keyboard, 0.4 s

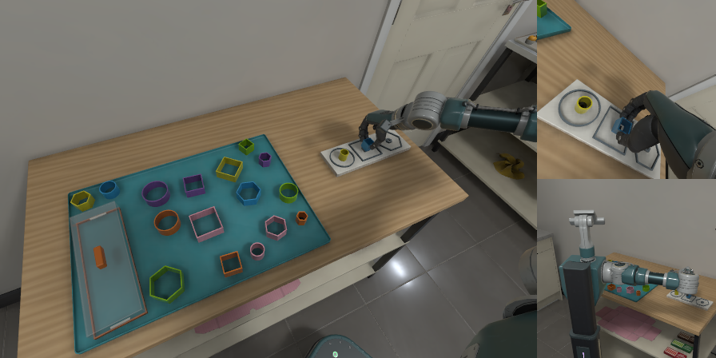R 332 618 613, 0 100 1, -43 0 90, 23, tips 15 26 124, 24 64 125, 6 64 125, -10 43 56, -22 42 51. Base. Camera 1493, 2 80 60, 100 -3 0

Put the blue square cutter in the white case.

> a1 f7 w1 x15
